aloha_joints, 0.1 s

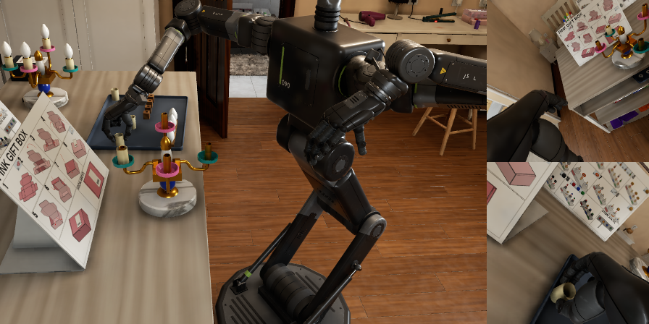R joints 91 75 -118 110 39 -52 83, 441 -417 901, 0 1 -100, 92 -40 0, 23, tips 15 27 124, 24 64 126, 7 65 126, -10 40 66, -21 39 60. L joints 68 121 -39 140 116 -63 9, 235 340 1184, 1 0 -100, -94 34 -1, 96, tips 15 12 123, 21 -106 124, 4 -106 125, -13 -107 122, -28 -104 102. Torso joints 359. Base. Camera 857 911 1652, -48 -70 -52, -84 54 5
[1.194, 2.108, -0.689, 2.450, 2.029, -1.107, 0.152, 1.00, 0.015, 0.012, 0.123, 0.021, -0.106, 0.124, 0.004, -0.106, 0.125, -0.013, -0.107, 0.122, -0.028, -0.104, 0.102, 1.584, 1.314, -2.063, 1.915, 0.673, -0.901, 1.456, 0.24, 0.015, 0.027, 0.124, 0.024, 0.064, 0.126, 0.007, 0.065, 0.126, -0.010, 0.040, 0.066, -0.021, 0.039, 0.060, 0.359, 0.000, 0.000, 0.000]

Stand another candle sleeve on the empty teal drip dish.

[1.194, 2.108, -0.689, 2.450, 2.029, -1.107, 0.152, 1.00, 0.015, 0.012, 0.123, 0.021, -0.106, 0.124, 0.004, -0.106, 0.125, -0.013, -0.107, 0.122, -0.028, -0.104, 0.102, 1.584, 1.314, -2.064, 1.915, 0.672, -0.900, 1.456, 0.06, 0.016, 0.039, 0.121, 0.023, 0.059, 0.124, 0.006, 0.060, 0.123, -0.010, 0.040, 0.063, -0.021, 0.039, 0.057, 0.359, 0.000, 0.000, 0.000]
